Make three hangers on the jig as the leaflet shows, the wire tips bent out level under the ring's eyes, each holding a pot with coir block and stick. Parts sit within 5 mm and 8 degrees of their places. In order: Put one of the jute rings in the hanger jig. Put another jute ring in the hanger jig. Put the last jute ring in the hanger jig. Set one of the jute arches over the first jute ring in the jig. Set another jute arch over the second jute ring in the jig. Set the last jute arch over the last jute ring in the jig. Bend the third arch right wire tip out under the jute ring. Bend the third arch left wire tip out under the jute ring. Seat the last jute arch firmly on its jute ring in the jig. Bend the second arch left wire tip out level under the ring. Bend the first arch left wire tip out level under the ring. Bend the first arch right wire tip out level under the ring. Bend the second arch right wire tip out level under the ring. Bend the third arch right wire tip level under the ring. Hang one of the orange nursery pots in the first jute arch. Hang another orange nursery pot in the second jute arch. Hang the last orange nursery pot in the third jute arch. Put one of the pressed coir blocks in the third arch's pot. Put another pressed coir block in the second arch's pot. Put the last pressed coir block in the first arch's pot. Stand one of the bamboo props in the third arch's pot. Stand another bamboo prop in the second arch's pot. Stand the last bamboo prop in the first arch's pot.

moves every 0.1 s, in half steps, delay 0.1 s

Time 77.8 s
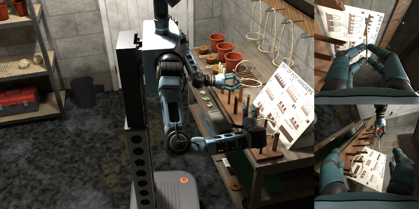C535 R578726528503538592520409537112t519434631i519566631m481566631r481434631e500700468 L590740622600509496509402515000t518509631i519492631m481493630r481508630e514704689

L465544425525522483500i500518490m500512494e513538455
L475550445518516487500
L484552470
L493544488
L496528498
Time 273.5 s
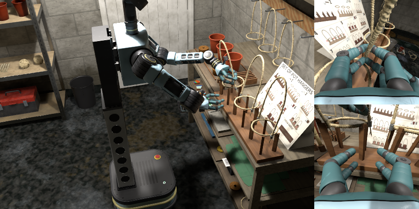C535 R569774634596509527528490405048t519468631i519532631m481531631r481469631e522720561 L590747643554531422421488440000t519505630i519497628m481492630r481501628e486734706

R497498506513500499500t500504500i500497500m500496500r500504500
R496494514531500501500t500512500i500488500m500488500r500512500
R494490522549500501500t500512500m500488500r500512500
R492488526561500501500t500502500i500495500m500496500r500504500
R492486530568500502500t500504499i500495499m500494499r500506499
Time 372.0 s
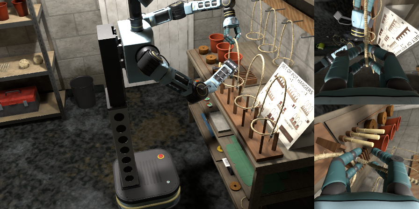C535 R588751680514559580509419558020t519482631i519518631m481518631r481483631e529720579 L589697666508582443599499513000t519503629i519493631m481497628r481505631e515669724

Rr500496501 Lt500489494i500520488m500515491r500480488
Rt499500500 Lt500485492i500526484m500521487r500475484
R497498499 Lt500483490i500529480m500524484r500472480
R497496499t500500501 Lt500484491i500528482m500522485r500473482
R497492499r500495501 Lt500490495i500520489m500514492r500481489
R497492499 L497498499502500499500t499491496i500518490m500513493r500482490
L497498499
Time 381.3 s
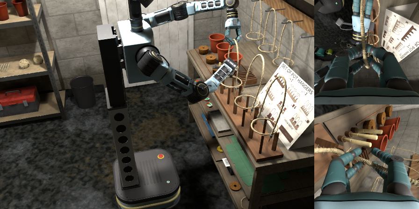C535 R588749680513559580510419558020t519481631i519518631m481518631r481482631e529719579 L590698665501586449600500501000t518501629i519492632m481498629r481507632e518667716

Lt500481488i500536473m500529478r500463472
Lt500479486i500539469m500532474r500460467
hold
Lt500483489i500535474m500527479r500465472
R499498498 Lt500498497i500518488m500510492r500482487
Lt500515502i500496498m500489501r500505497
Lt500520503i500486500m500480503r500515500
Lt500517503
Lt500509501i500490501r500510501
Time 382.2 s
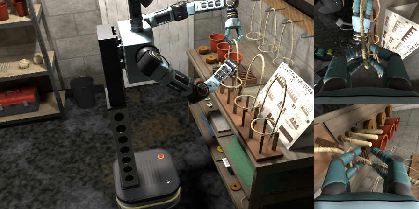C535 R588749680513558580510419558020t519481631i519518631m481518631r481482631e530719579 L590698665501586449600500501019t518519631i519483631m481483630r481517631e518667716

Lt500502500m500496500
Lm500499500r500501500
L497494502i500501500
L497486506t500499500i500501500m500501500r500499500
L495476512
L495472515
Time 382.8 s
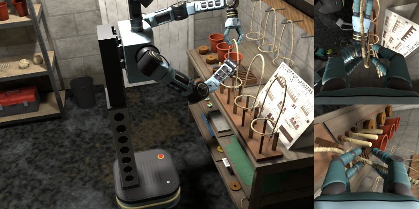C535 R588749680513558580510419558020t519481631i519518631m481518631r481482631e530719579 L590698665501586449600500501024t518521631i519480631m481479631r481521631e518667716

L496472516t500499501i500501500m500501501r500499500
L496472516
R497500499 L496474521503496494500t500499500
R497502499 L495476526508490482500e479484547
R497504499 L491478540514484469500e461484579
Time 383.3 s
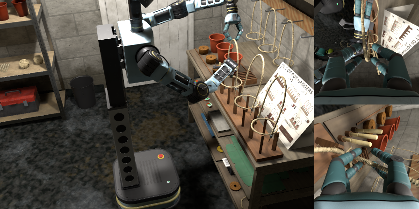C535 R588749680513558580510419558020t519481631i519518631m481518631r481482631e530719579 L590692668502586449600499502022t518519631i519481631m481481631r481520631e517664717

R498506501 L488478554519476457500e442486602
L485474565521470446500e427486608
R497504499 L484472572525466439500e416488605
R497502499 L483472573527466435500e415488592
L483472573528466433500
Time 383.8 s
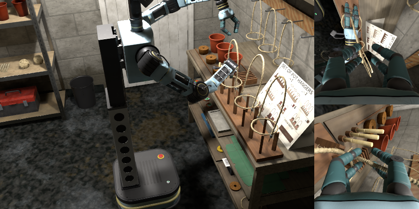C535 R588751680513559580510419558020t519481631i519518631m481518631r481482631e529719579 L589687682541585467591463519022t518519631i519481631m481481631r481519631e502660741

R497500499 L481480569529470432500
L477494560530478429500
L471524533529496434500
L461562497525522448500
L458590460523544461500
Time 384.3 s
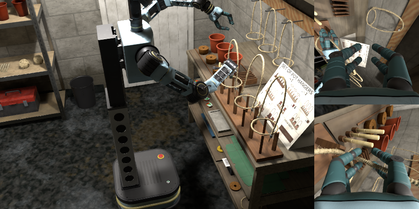C535 R588751680513559580509419558020t519481631i519518631m481518631r481482631e529719579 L587685695578562490562425521022t518519631i519481631m481481631r481519631e489663752

L458598429520556467500
L466576406513558462500
L476538389504552451500
L487502380496542442500
L497474384488532440500
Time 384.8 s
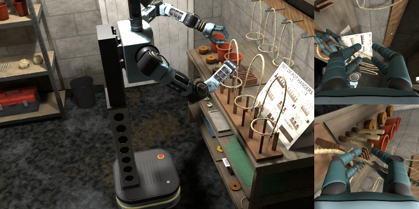C535 R588751681513559580510419558020t519481631i519518631m481518631r481482631e529719579 L580700679587536466536407493022t518519631i519481631m481481631r481519631e484677756

L501462400485524444500
L503462422484516454500
L501470446487510466500
hold
L502490487
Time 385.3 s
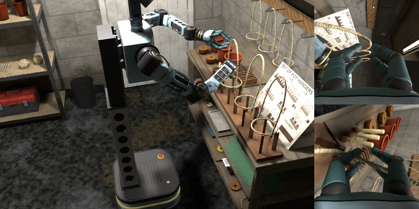C535 R588751680513559580510419558020t519481631i519518631m481518631r481482631e529719579 L580694662588505452505400498022t518519631i519481631m481481631r481519631e489689752

hold
hold
L499498498
hold
hold
L498498497
L501498497
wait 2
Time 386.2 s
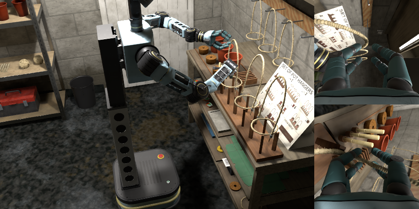C535 R588751680513559580510419558020t519481631i519518631m481518631r481482631e529719579 L581693660587500451501400500022t518519631i519481631m481481631r481519631e490691751

hold
hold
L508498490t500498500i500504499m500505499r500496499
L519498484t500493498i500512496m500512496r500488496
L526498480t500497499i500506498m500507498r500494498
L524498481t500488496i500517493m500518493r500482493
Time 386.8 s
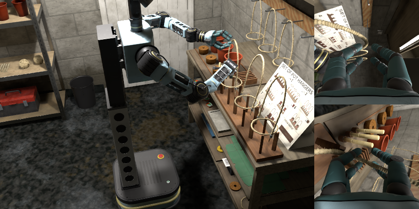C535 R588751681513559580509419558020t519481631i519518631m481518631r481482631e529719579 L582693660587500451500400500015t518516630i519485630m481485630r481515630e491691750

L520498483t500499500i500501500m500502500r500498500
L515498486t500493498i500510496m500510496r500489496
L509498492t500506503i500491505m500491504r500508504
Li500491504m500491503r500508503
L501500497i500490504
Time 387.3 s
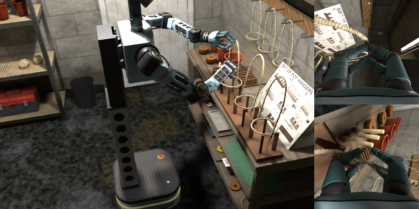C535 R588751680513559580510419558020t519482631i519518631m481518631r481482631e529719579 L587693657587500451500400500000t518510629i519494627m481493628r481507628e495692746

Li500495502m500496501
hold
Li500499500
hold
hold
